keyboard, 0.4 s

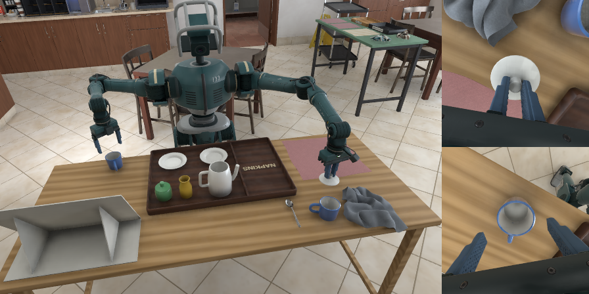R -542 742 1142, 0 100 -1, 66 1 75, 94. L 414 780 937, 0 100 0, -94 0 -33, 19. Base. Camera 863, -2 56 83, 100 4 0

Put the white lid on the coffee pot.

L> a42 r47 w4 e3 x3
